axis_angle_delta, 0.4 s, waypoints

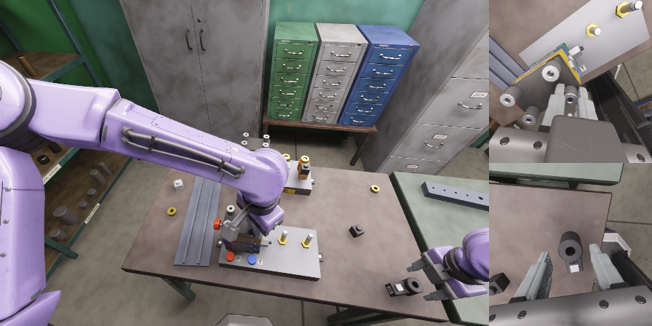R 288 -440 76, 0 0 -100, -98 -20 0, 54. L 343 -7 198, 0 0 -100, -73 -69 0, 19. Base. Camera 129 6 670, 67 5 -74, 8 -100 0

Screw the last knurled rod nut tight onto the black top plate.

right position: 0.0 0.0 0.0
left position: 0.0 0.0 0.0; rotation: 0.00 0.00 -1.00 59.6; gripper: 0.0
base: 0.0 0.0 0.0
